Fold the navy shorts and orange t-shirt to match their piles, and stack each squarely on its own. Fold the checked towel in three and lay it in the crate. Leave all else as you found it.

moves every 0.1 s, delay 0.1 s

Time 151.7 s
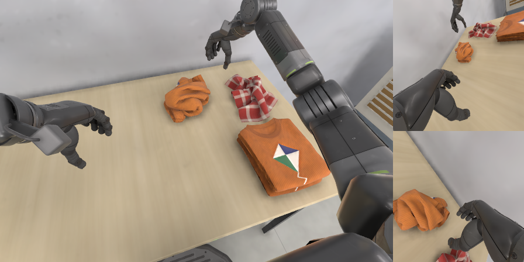C553 R521599409500600500432500573060t515509624i521584625m504585625r487585622l472587609e571576327 L449586307500600500473500404069t515495624i521411625m504411625r487411621l473412610e373538245 E483549

R501498499
R502498498
R502498498
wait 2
B501500500
B510500500
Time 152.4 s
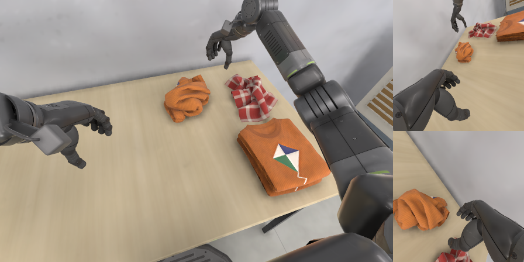C553 R521599408500600500432500574060t515509624i521584625m504585625r487585622l472587609e572576327 L449586307500600500473500404069t515495624i521411625m504411625r487411621l473412610e373538245 E483549

B522500500
B531500499
B530500499
B520500500
hold
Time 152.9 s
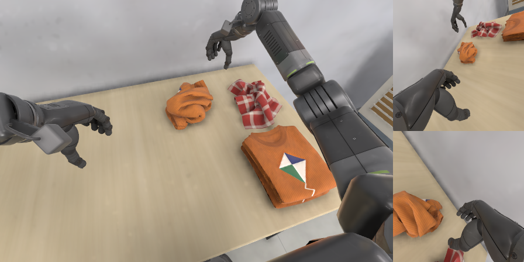C553 R521600409500600500432500574060t515509624i521584625m504585625r487585622l472587609e572576326 L449586307500600500473500404069t515495624i521411625m504411625r487411621l473412610e373538244 E483549

hold
hold
hold
hold
hold
